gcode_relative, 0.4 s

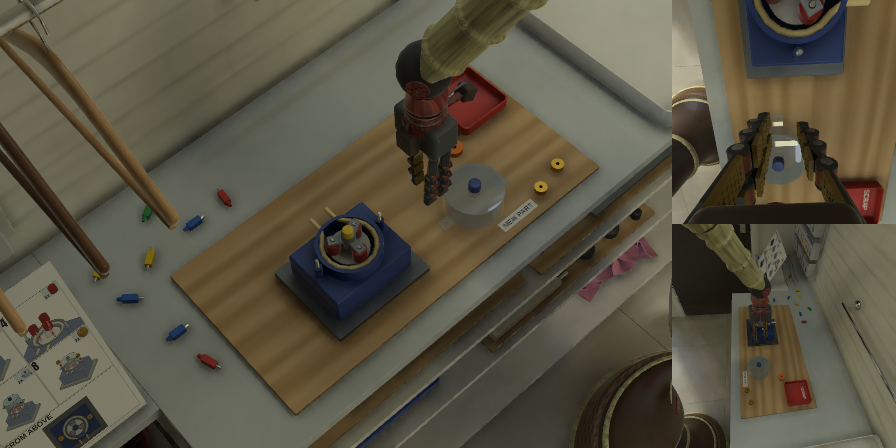R 568 215 155, -1 -2 -100, 99 -17 -1, 30. Camera -20 999 1563, 39 -38 -84, -76 -64 -7

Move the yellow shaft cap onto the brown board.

G91 G1 X25.0 Y77.5 Z23.6 A0.2 B-0.1 C0.0 S29.7
